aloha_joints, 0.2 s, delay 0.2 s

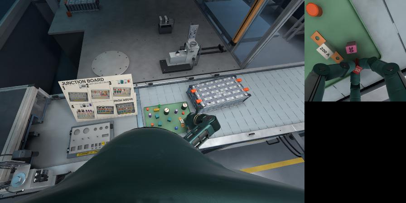R joints 56 11 85 40 -93 96, 344 -264 33, 0 0 -100, -85 -52 0, 11, tips 0 -9 150, 15 8 152, -14 8 153. Torso joints 816. Base. Camera 96 -5 843, 50 -4 -87, -8 -100 0
[0.976, 0.193, 1.483, 0.696, -1.623, 1.675, 0.08, 0.000, -0.009, 0.150, 0.015, 0.008, 0.152, -0.014, 0.008, 0.153, 0.816, 0.000, 0.000, 0.000]

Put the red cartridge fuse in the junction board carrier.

[0.970, 0.192, 1.647, 0.708, -1.746, 1.781, 0.00, 0.000, -0.006, 0.148, 0.003, 0.002, 0.147, -0.002, 0.002, 0.147, 0.816, 0.000, 0.000, 0.000]
